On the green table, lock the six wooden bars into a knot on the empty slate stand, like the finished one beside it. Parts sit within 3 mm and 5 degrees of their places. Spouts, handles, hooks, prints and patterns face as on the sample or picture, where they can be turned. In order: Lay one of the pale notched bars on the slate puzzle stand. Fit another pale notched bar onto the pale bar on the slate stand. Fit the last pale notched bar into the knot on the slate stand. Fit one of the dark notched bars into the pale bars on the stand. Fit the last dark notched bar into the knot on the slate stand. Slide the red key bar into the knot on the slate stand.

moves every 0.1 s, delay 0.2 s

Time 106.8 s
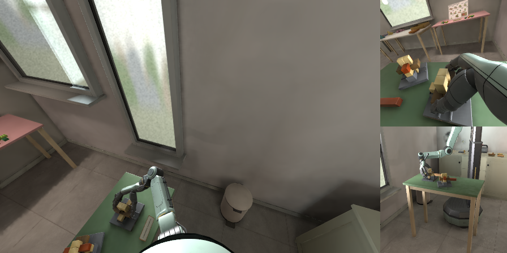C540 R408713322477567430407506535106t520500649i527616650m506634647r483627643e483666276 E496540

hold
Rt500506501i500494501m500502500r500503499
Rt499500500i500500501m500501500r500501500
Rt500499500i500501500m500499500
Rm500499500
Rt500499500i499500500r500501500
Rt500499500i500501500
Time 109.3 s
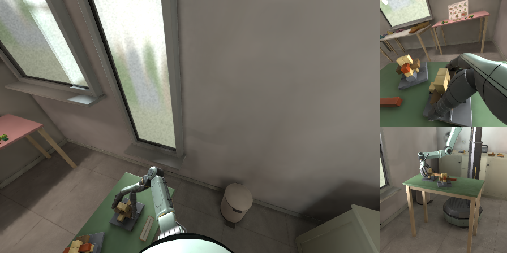C540 R408714322477567430407506535115t520487647i527625648m505626650r484626645e483666276 E496540

hold
Ri500500501
hold
hold
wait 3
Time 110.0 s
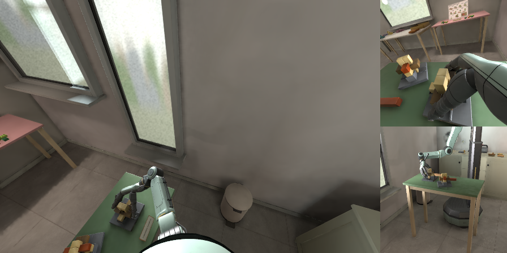C540 R408714322477567430407506535115t520487647i527625649m505626650r484626645e483666276 E496540

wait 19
R500493500
R500485500
R500481500
R500479499
R499476500502500501500
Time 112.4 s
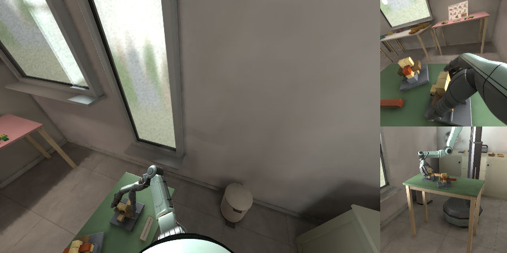C540 R408708322477568430407505536115t520487647i527625649m505626650r484626645e483666275 E496540

R498473500505499501500
R497471495505499502500
R495471489504498502500
R495479485503497502500
